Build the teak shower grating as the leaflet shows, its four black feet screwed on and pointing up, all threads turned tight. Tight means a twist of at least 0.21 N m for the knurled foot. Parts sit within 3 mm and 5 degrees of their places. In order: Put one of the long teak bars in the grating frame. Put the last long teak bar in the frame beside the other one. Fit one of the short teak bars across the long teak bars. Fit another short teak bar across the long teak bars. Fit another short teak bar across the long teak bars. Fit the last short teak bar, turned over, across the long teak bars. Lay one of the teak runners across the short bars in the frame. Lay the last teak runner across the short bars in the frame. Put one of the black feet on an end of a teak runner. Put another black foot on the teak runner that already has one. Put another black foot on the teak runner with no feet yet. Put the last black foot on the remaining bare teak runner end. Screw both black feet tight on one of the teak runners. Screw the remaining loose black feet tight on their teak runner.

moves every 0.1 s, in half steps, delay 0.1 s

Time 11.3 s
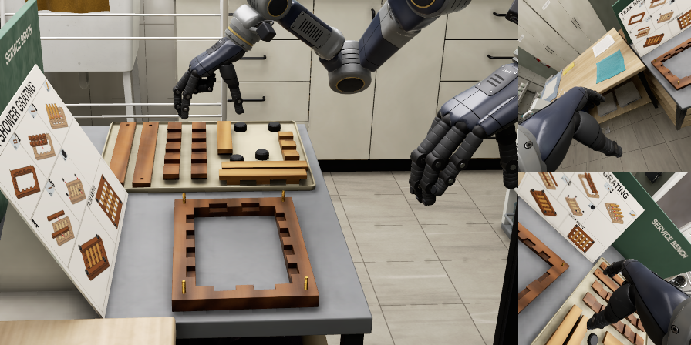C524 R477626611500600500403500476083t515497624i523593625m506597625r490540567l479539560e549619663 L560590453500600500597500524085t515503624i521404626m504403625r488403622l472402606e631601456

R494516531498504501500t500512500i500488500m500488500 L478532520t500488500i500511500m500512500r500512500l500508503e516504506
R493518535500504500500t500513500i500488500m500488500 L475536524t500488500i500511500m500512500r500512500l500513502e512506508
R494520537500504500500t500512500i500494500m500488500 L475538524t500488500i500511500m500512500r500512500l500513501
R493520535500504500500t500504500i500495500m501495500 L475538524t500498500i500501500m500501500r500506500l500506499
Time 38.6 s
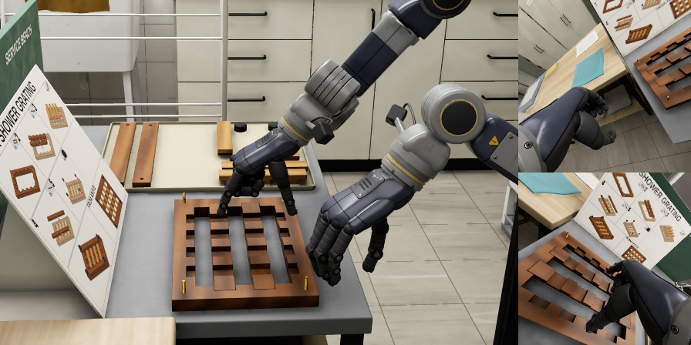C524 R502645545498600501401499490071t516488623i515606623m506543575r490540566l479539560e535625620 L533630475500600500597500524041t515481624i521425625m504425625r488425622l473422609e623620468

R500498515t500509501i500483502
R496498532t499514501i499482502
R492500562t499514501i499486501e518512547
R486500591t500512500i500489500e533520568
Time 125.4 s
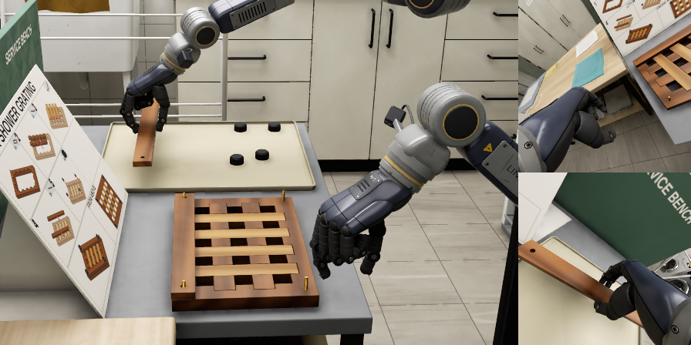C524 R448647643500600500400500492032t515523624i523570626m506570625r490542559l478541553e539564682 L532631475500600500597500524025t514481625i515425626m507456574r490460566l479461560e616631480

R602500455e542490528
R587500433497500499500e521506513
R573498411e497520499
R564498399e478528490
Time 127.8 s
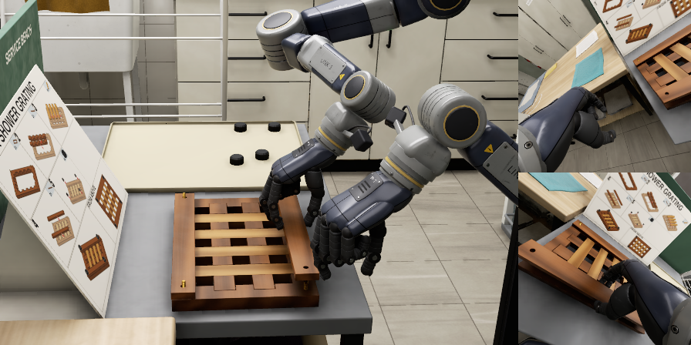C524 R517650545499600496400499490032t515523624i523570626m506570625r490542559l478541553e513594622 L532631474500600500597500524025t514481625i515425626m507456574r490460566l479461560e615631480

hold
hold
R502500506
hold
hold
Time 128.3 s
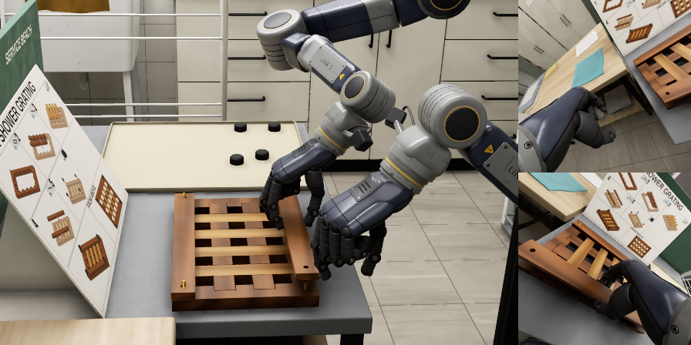C524 R517650546499600496401499490032t515523624i523570626m506570625r490542559l478541553e513594622 L532631474500600500597500524025t514481625i515425626m507456574r490460566l479461560e615631480

hold
R504502505501500502500
R505504507
R505506507501500502500
R503506503
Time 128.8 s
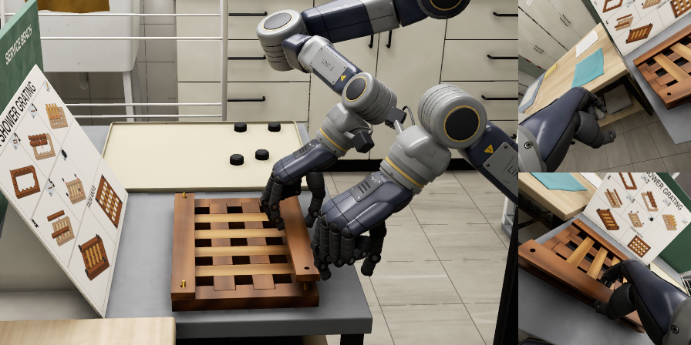C524 R517651547499600496401498490032t515523624i523570626m506570625r490542559l478541553e513594622 L532631474500600500597500524025t514481625i515425626m507456574r490460566l479461560e615631480

R501506502t500508499r500501499
hold
R498500501
R496500502
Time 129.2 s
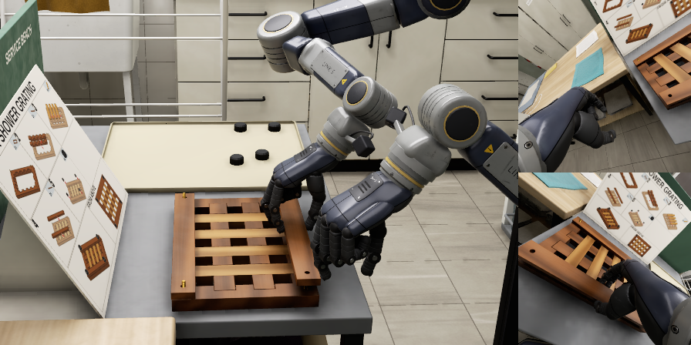C524 R517653547498600497401498490032t515523625i523570626m506570625r490542558l478541553e513595622 L532631474500600500597500524025t514481625i515425626m507456574r490460566l479461560e615631480

hold
R503498503
R505500502
R505500502
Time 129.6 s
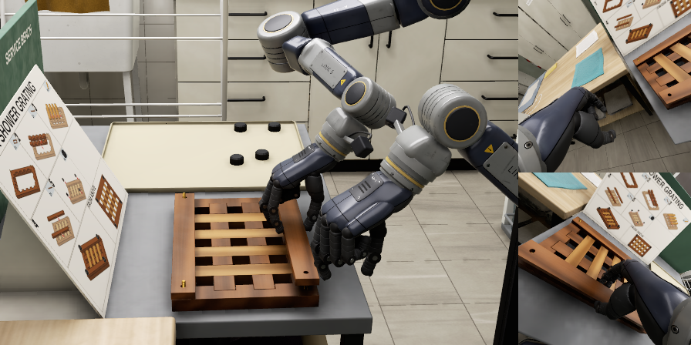C524 R517653547498600497401498490032t514523625i523570626m506570625r490542558l478541553e513595622 L532631474500600500597500524025t514481625i515425626m507456574r490460566l479461560e615631480

R503502503
R501502502
Re497494499
hold
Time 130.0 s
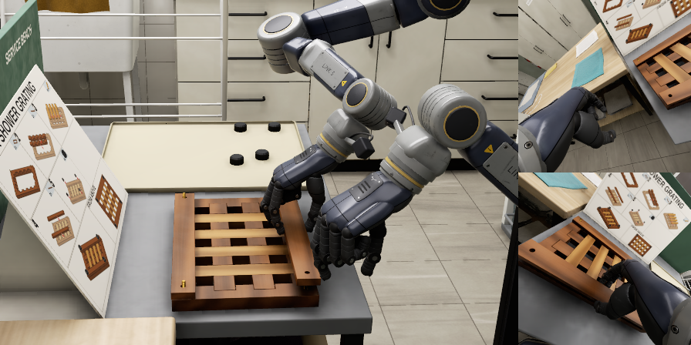C524 R517653547498600497401498490032t514523625i523570626m506570625r490542558l478541553e513595622 L532631474500600500597500524025t514481625i515425626m507456574r490460566l479461560e615631480

hold
R503502501
R501508502
R502510504
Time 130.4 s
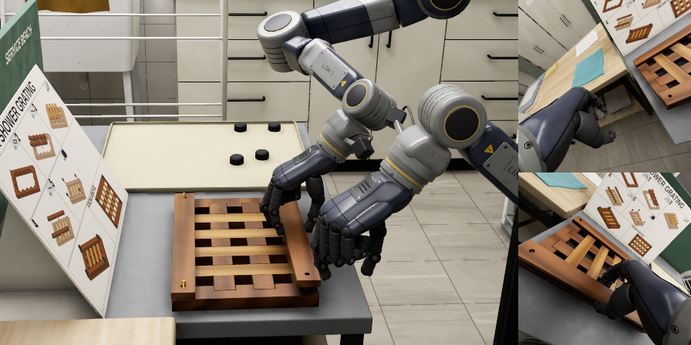C524 R517654546498600497401498490032t514523625i523570626m506570625r490542558l478541553e513595622 L532631474500600500597500524025t514481625i515425626m507456574r490460566l479461560e615631480

R502510504
R503510501
R503510501t500506499i500496499m500498500
R501506502t500502500i500499500m500499500
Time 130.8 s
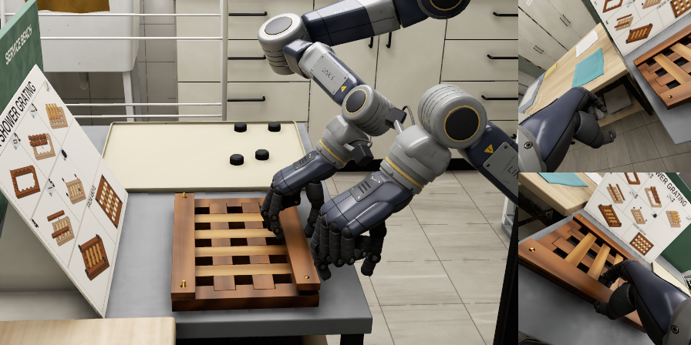C524 R517657547498600497401498490032t514523625i523570626m506570625r490542558l478541553e514596622 L532631474500600500597500524025t514481625i515425626m507456574r490460566l479461560e615631480

Rt500499500i500501500m500501500
Rt500498500i500502500m500502500
Rt500497500i500503500m500504500
Rt500496500i500504500m500504500
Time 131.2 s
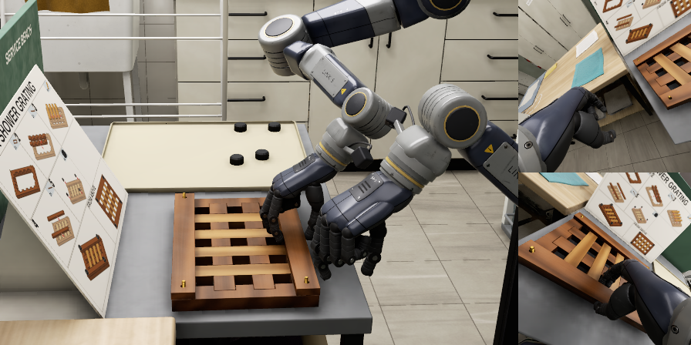C524 R517657547498600497401498490037t514520625i524572626m506573625r490542558l478541553e514597622 L532631474500600500597500524025t514481625i515425626m507456574r490460566l479461560e615631480

Rt500496500i500505500m500503500r500498503l500498502
Rm500502500r500499504l500498503
Rt501499500r500500504l500499502
Rr500500504l500500502
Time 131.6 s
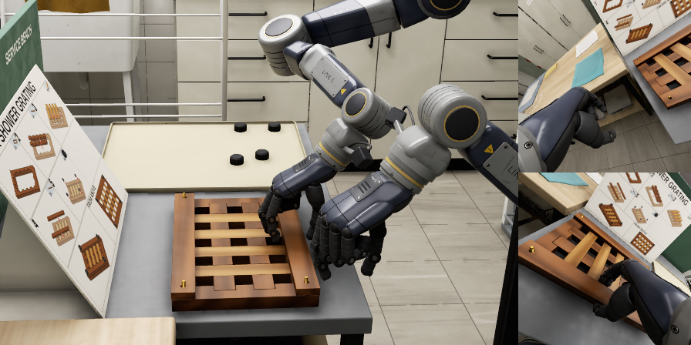C524 R517657547498600497401498490045t514517625i524577626m506576625r490541562l478539555e514597622 L532631474500600500597500524025t514481625i515425626m507456574r490460566l479461560e615631480

Rr500500502
R503492501r500500502l501500502
R502484504r500500502
R501470508l500500502
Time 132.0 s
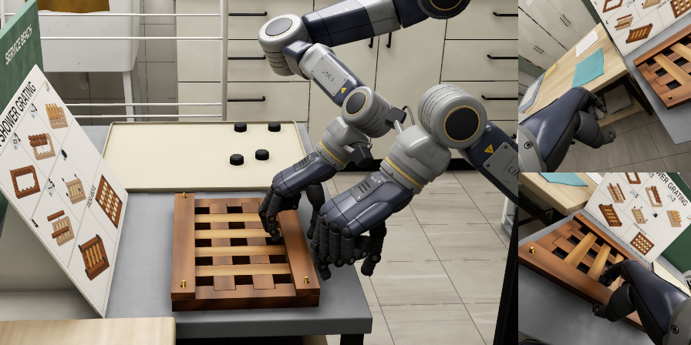C524 R517656547498600497401498490045t515517625i524577626m506576625r490541565l479539557e514596622 L532631474500600500597500524025t514481625i515425626m507456574r490460566l479461560e615631480

R499458518t500502500i500498500r500499501l500500502e491476515
R496458541t500506499i500496499m500497499r500499500l500500501e492472538
R491466567t500503500i500497500m500498500r500499500l501500501e498476568
R489480592t500501500i500499500e507476599
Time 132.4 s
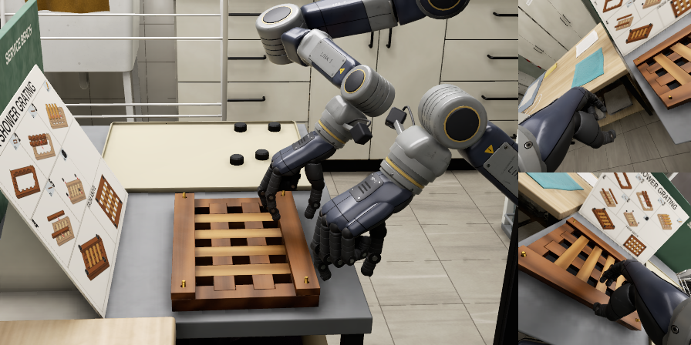C524 R516647555498600497401498490038t515521624i524574625m506574625r490540566l479539559e512591631 L532631474500600500597500524025t514481625i515425626m507456574r490460566l479461560e615631480

R485492608502500499500e519474618
R484498615e534468627
R486500615502500499500e547460628
R485500613e562452626
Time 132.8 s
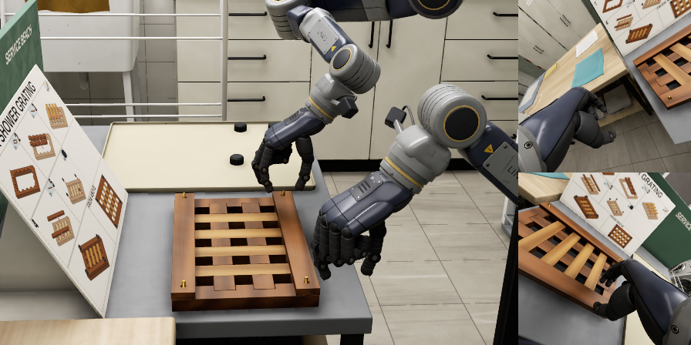C524 R512647579499600497401498490039t515520625i524574626m506574625r490540566l479539560e520584658 L532631474500600500597500524025t514481625i515425626m507456574r490460566l479461560e615631480

R483500614502500499500e578444623
R484498615e593436613
R484498615502500499500e604434597
R484500615e606426577
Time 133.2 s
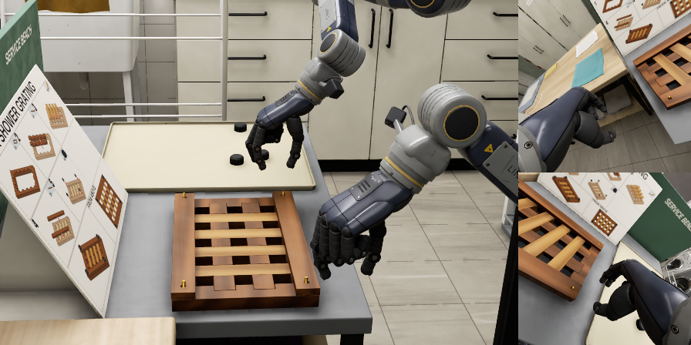C524 R509647604499600499401499490039t515520625i524574626m506574625r490540566l479539560e540571683 L532631475500600500597500524025t514481625i515425626m507456574r490460566l479461560e616631480

R485500613502500499500
R485498613
R485498613
R485502604e569436508
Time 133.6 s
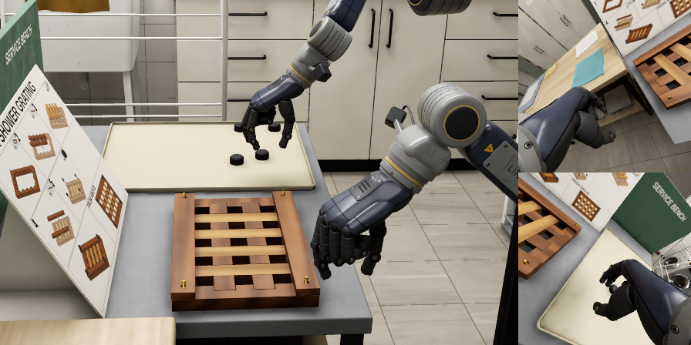C524 R505647629500600499401500490039t515520625i524574626m506574625r490540566l479539560e563555693 L532631475500600500597500524025t514481625i515425626m507456574r490460566l479461560e616631480

R487508592502500499500e543450499
R491518567e527484502
R496526541e516512506
R498526520e505522507
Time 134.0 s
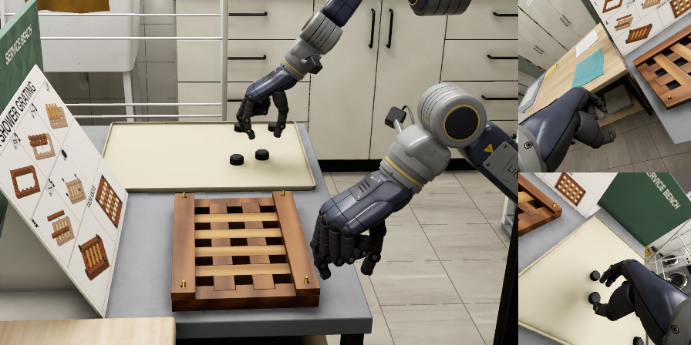C524 R503651645500600500401500490039t515520625i524574626m506574625r490540566l479539560e570550693 L532631475500600500597500524025t514481625i515425626m507456574r490460566l479461560e615631480

R501518508
R502508504
hold
hold
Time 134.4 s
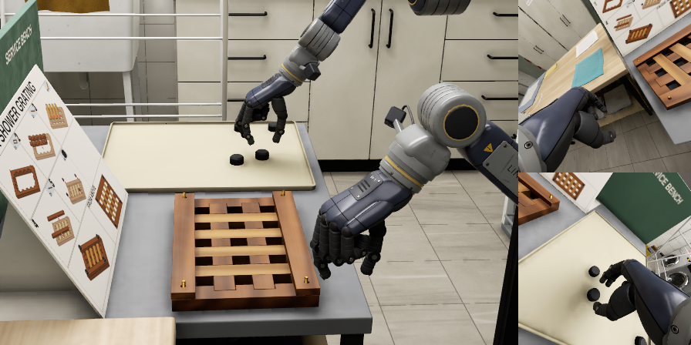C524 R503653646500600500401500490039t515520625i524574626m506574625r490540566l479539560e570552694 L532631475500600500597500524025t514481625i515425626m507456574r490460566l479461560e615631480

hold
hold
hold
R503498497
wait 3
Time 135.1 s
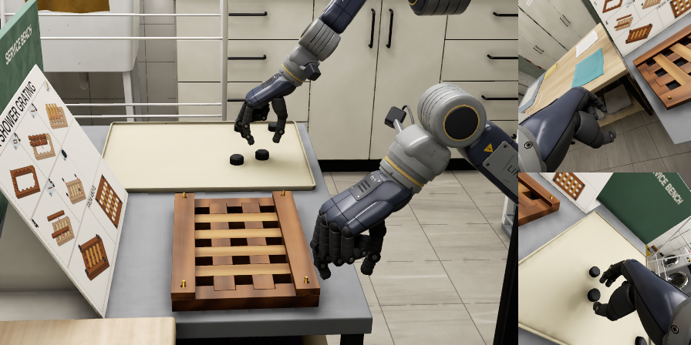C524 R503653646500600500401500490039t515520625i524574626m506574625r490540566l479539560e570553694 L532631475500600500597500524025t514481625i515425626m507456574r490460566l479461560e615631480

R502506499
R499514498
R499522498
R500526500
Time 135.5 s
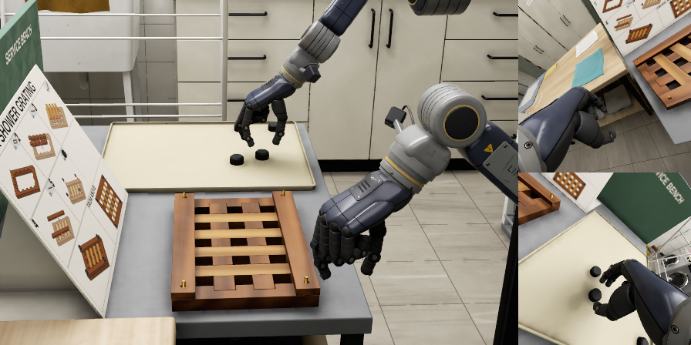C524 R502655645500600500401500490039t515520625i524574626m506574625r490540566l479539560e569556695 L532631475500600500597500524025t514481625i515425626m507456574r490460566l479461560e615631480

R502526499
R502522499
R503516501
R503508501
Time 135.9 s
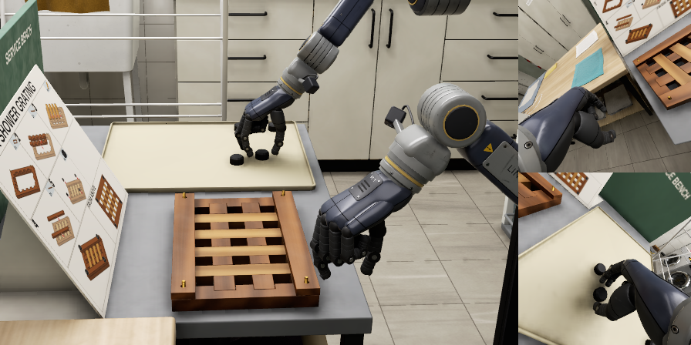C524 R502661645500600500401500490039t515520625i524574626m506574625r490540566l479539560e570562695 L532631475500600500597500524025t514481625i515425626m507456574r490460566l479461560e615631480

hold
R502500499
Rt500505500i500495500m500496500
Ri500494500m500495500
Rt500506500i500494500m500495500
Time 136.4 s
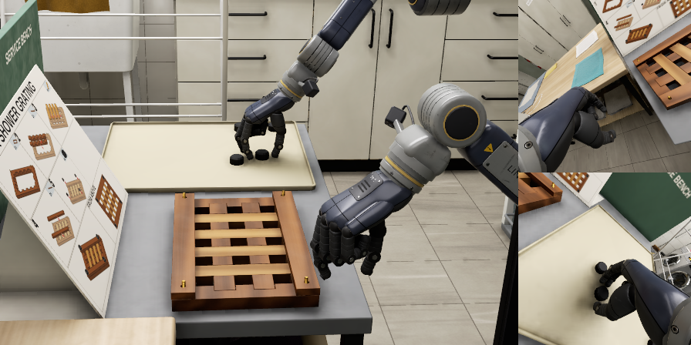C524 R502661645500600500401500490035t515522625i524571626m506572625r490540566l479539560e570563695 L532631475500600500597500524025t514481625i515425626m507456574r490460566l479461560e615631480

Rt500506500i500494500m500495500
Rt500506500i500494500m500495500
Rt500506500i500493500m500495500
Rt500504499i500498499m500499499
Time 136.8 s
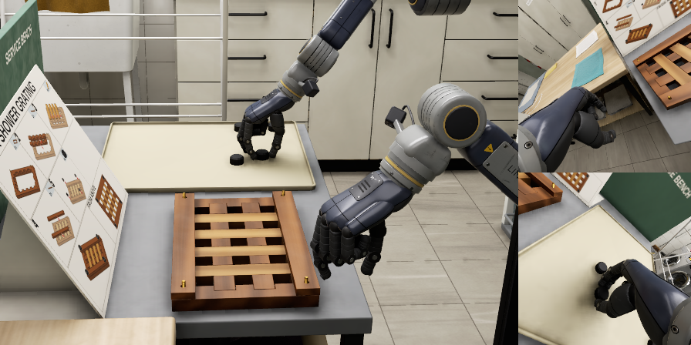C524 R502661645500600500401500490024t515526625i524565626m506567626r490540566l479539560e570563695 L532631475500600500597500524025t514481625i515425626m507456574r490460566l479461560e615631480

Rt501509497i499497498m500498498r500500499l500500499
Rt501513496i499495498m500496498r500500497l500500497
Rt501513496i499494498m500495498
R503498501t501512497i499493498m500494498r500500497l501500497
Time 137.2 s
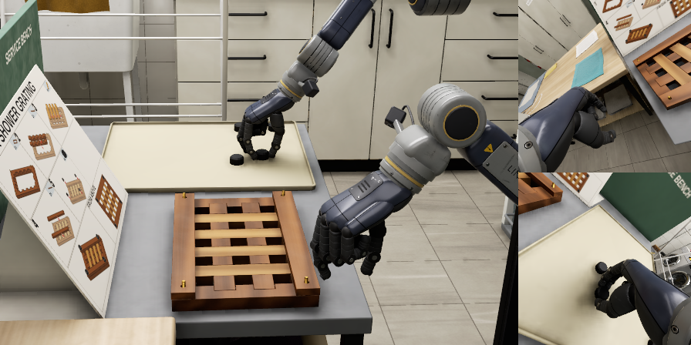C524 R502662645500600500401500490023t515528624i524565625m506567625r490540564l479539558e570563695 L532631475500600500597500524025t514481625i515425626m507456574r490460566l479461560e615631480

R502492499r500500497
R502482499r500500497l500500498
R502464499
R502448499r500500497l500500498
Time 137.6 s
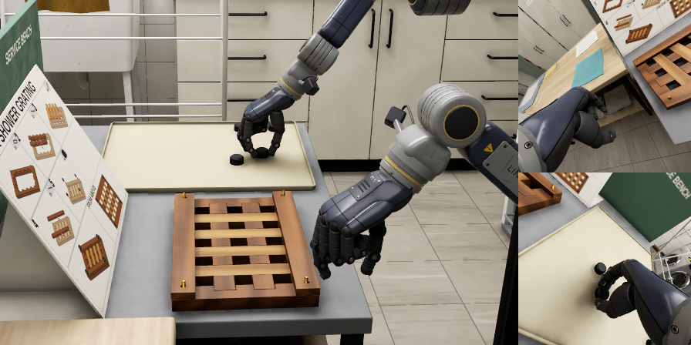C524 R502659645500600500401500490022t515528624i524564625m506567625r490540560l479540555e570559695 L532631475500600500597500524025t514481625i515425626m507456574r490460566l479461560e615631480

R502444499e495430487
R502450499r500501498l500501498e493434483
R502470499
R502490499
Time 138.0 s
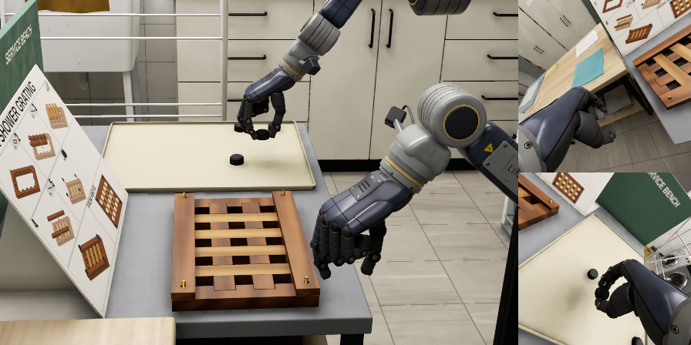C524 R502648645500600500401500490022t515528624i524564625m506567625r491540558l479540553e569546692 L532631475500600500597500524025t514481625i515425626m507456574r490460566l479461560e615631480

Rr499501499l500501499
hold
hold
Rr500502499
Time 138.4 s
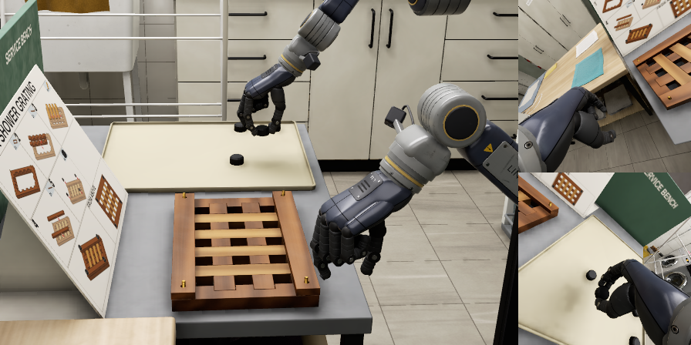C524 R502648645500600500401500490022t515528624i524564625m506567625r490541557l478541552e569546692 L532631475500600500597500524025t514481625i515425626m507456574r490460566l479461560e615631480

R502498490
R506498474
R510498448
R513498418
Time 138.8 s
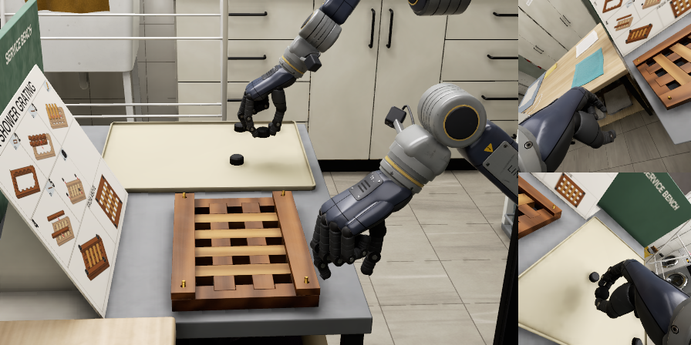C524 R503648639500600500401500490022t515528624i524564625m506567625r490543556l478541551e567549693 L532631475500600500597500524025t514481625i515425626m507456574r490460566l479461560e615631480

R515498396e431562492
R517498386e407564476
R518496384e397570461
R518496384e390568445
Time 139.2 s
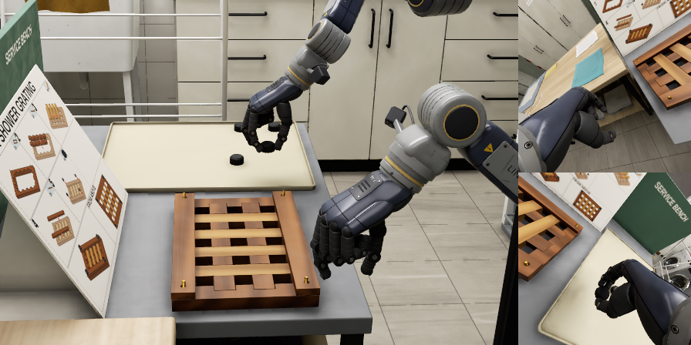C524 R506647615500600500401500490022t515528624i524564625m506567625r490543556l478541551e549564688 L532631475500600500597500524025t514481625i515425626m507456574r490460566l479461560e615631480

R520498383e384568421
R519498386e390564405
R519498386e402562392
R518498384e415556382
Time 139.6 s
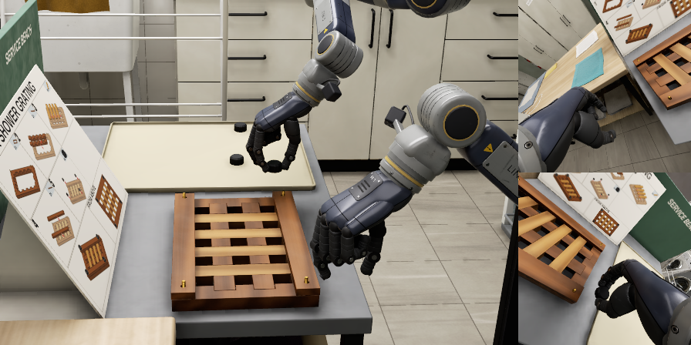C524 R510647590500600500401500490022t515528624i524564625m507567625r490543556l478541551e525578668 L532631475500600500597500524025t514481625i515425626m507456574r490460566l479461560e615631480

R518498384e430548371
R519498386e447540368
R519498386e462532369
R519498386e475524369
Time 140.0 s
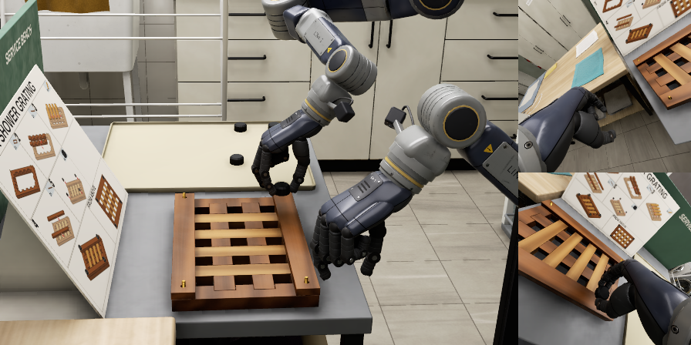C524 R513647564500600501401500490022t515528624i524564625m507567625r490543556l478541551e513587640 L532631474500600500597500524025t514481625i515425626m507456574r490460566l479461560e615631480

R518498384e487518373
R518498384e498510377
R519498386e507504382
R520498387e515500387
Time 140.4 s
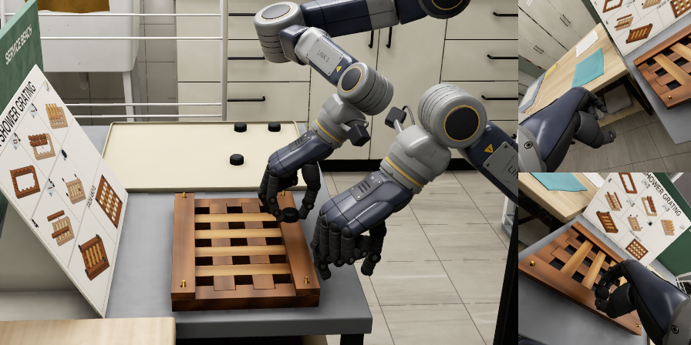C524 R517647538500600501401500490022t515528624i524564625m507567625r490543556l478541551e512590612 L532631474500600500597500524025t514481625i515425626m507456574r490460566l479461560e616631480

R518496388e524498392
R519498390e533496397
R516504404e535498414
R512514430e531498435
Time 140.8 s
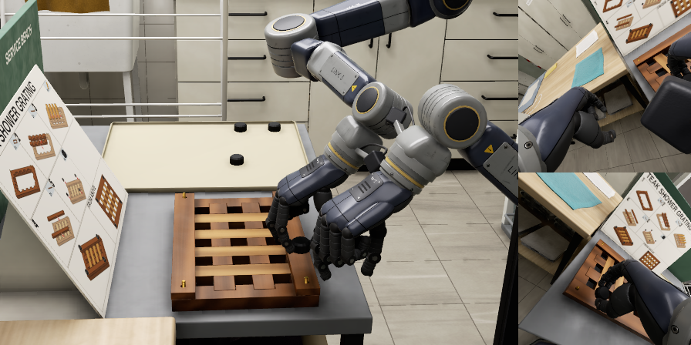C524 R520647514500600501401501490022t515528624i524564625m507567625r490543556l478541551e518589590 L532631474500600500597500524025t514481625i515425626m507456574r490460566l479461560e615631480

R506518458e521504463
R503516481
R502512495
hold
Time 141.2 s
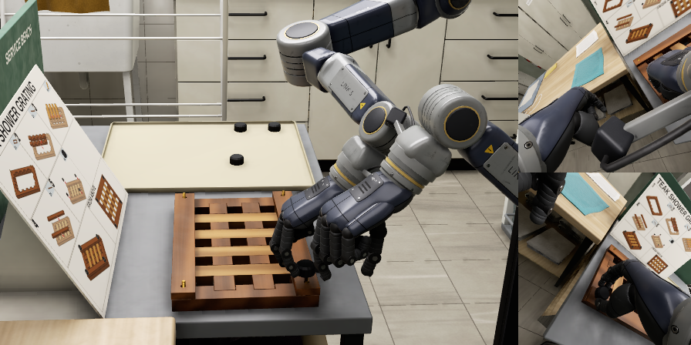C524 R521651508500600500401500490022t515528624i524564625m507567625r490543556l478541551e522590584 L532631474500600500597500524025t514481625i515425626m507456574r490460566l479461560e615631480

hold
hold
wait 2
R500498504
R500498506
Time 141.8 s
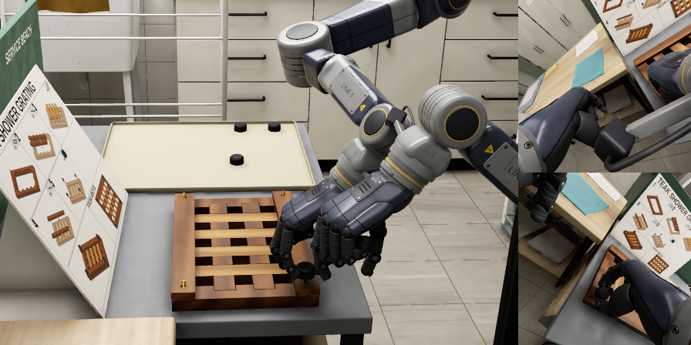C524 R521651508500600500401500490022t515528624i524564625m507567625r490543556l478541551e522590585 L532631474500600500597500524025t514481625i515425626m507456574r490460566l479461560e615631480

hold
hold
hold
R503502503
R505506502
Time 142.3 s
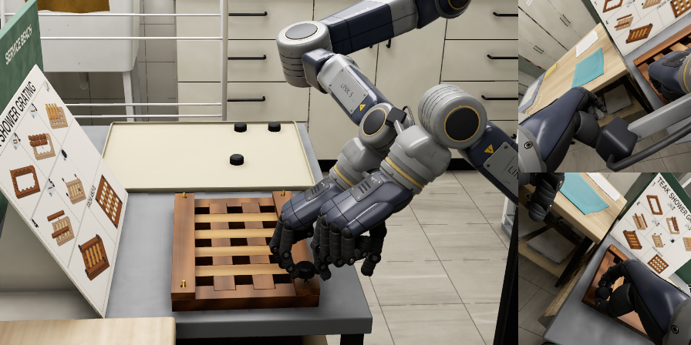C524 R521651508500600500401500490022t515528624i524564625m507567625r490543556l478541551e522590585 L532631474500600500597500524025t514481625i515425626m507456574r490460566l479461560e615631480

R503508503
R502508504
R501506502t502511497
R501506502
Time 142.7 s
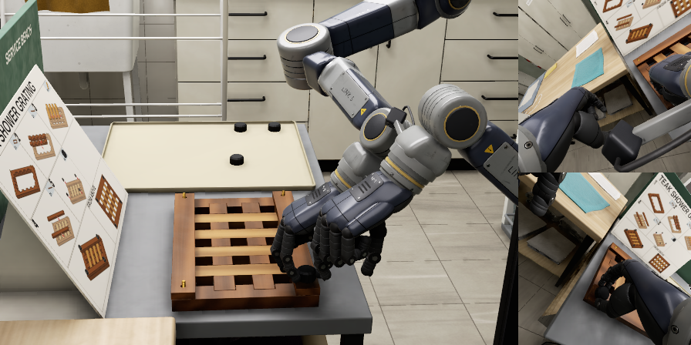C524 R522653508500600500401500490022t516528624i524564625m507566625r490543556l478541551e522591585 L532631474500600500597500524025t514481625i515425626m507456574r490460566l479461560e615631480

R502504504t501508498i499495499m499496499
R502502504
Rt501509498
Rt501510498i499494499m500496499
R502502504t501512497i499494498m500495498
hold
Rt501509498i499495499m500496499
Rt500503499i500499500m500499500
Rt500499500i500501500m500501500
Rt500498500i500502500m500502500
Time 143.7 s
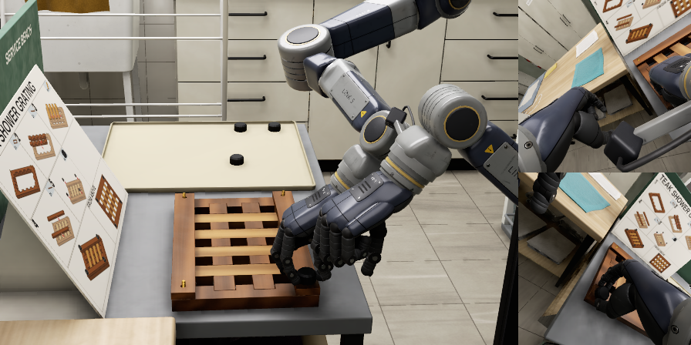C524 R521653508500600500401500489024t516526624i524565626m506567625r490543556l478541551e522592585 L532631474500600500597500524025t514481625i515425626m507456574r490460566l479461560e615631480

Rt500497500i500503500m500504500
Rt500496500i500504500m500505500
Rt500495500i500507500m500505500r500499502l500499502
Rr500498506l501498505
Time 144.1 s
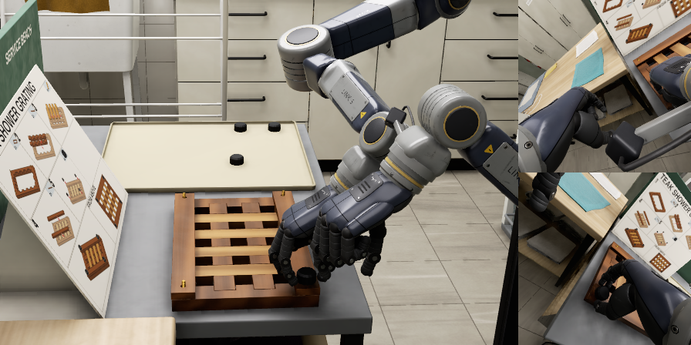C524 R521654509500600500401500490034t516522624i524570626m506572625r490542557l478541552e522592585 L532631474500600500597500524025t514481625i515425626m507456574r490460566l479461560e615631480

Rt499498500r500499504l500499504
hold
Rr500500502l500500502
R501492502
R502484504r500500502
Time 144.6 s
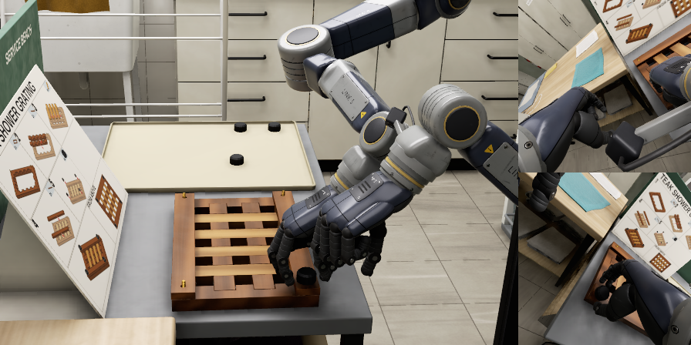C524 R522654508500600500401500490038t515520624i524573626m506573625r490541562l478540557e522592585 L532631474500600500597500524025t514481625i515425626m507456574r490460566l479461560e615631480

R500472511r500500502l501500502
R499466518r500500502
R497478514r500500502e497514514
R500492506l500499501e514548512
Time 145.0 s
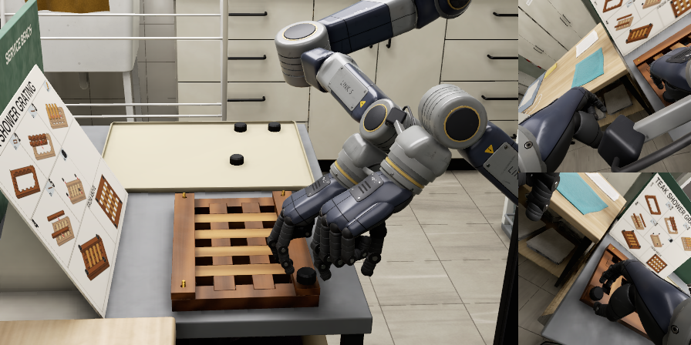C524 R521648510500600500401500489038t515520624i524573626m506573625r490541564l479540559e521592587 L532631474500600500597500524025t514481625i515425626m507456574r490460566l479461560e615631480

Rr500499501e524562510
Rr500499501e529562507
Re533560506
Re536556504
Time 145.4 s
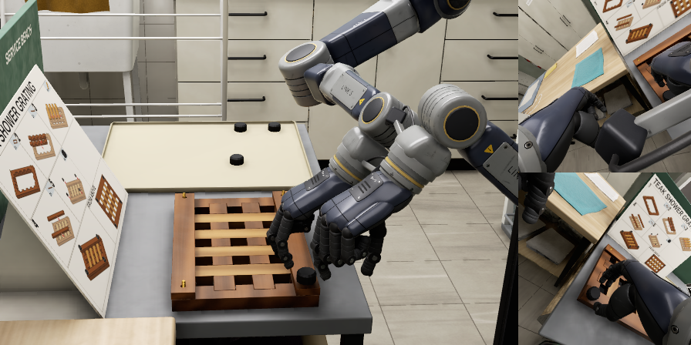C524 R521648511500600500401500489038t515520624i524573626m506573625r490540566l478539560e527605589 L532631474500600500597500524025t514481625i515425626m507456574r490460566l479461560e615631480

Re538552503
Re541548500
Re543544499
Re544540497
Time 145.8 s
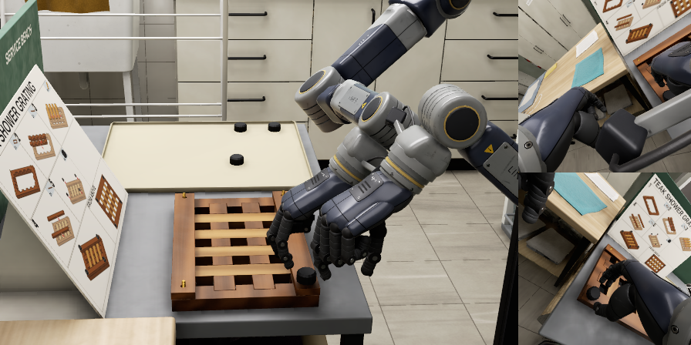C524 R521648511500600500401501490038t515520624i524573626m506573625r490540566l478539560e536616589 L532631474500600500597500524025t514481625i515425626m507456574r490460566l479461560e615631480

Rm500501500e544538497
R498496527e531536517
R491490565501498502500
R483490594
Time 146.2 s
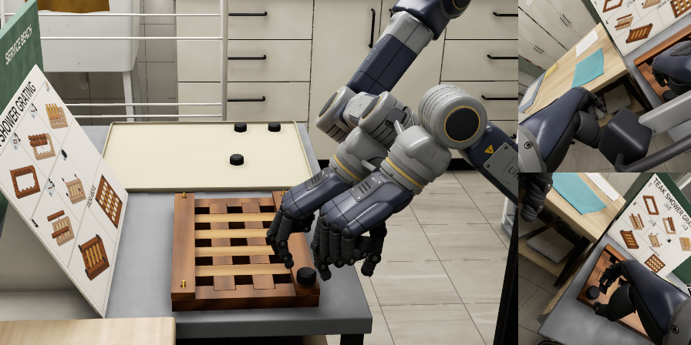C524 R521647514500600500401500489039t515520624i524573626m506574625r490540566l478539560e542624594 L532631474500600500597500524025t514481625i515425626m507456574r490460566l479461560e615631480

R481496610500496500500
R482498616
R482500616500496500500
R481500614
